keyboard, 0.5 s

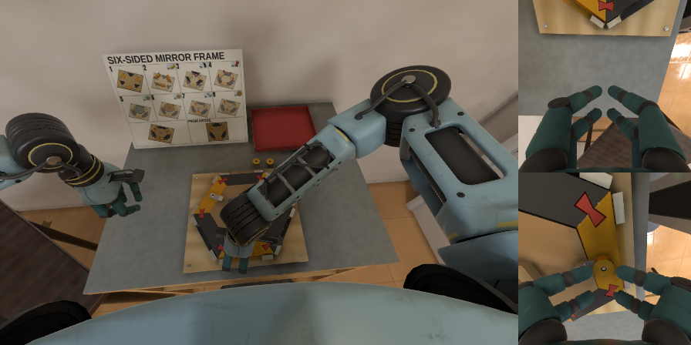R -56 546 114, -15 99 2, -11 0 -99, 25, tips 18 -21 109, 19 20 109, -19 21 109, -19 -21 109. L -313 447 192, 0 100 0, 10 0 -99, 7, tips 19 12 131, 19 -11 131, -19 -12 131, -19 11 131. Base. Head -5 58. Camera 587, 0 85 53, 100 0 0

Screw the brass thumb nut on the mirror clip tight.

R> d9 s15 q52 index 0 1 0
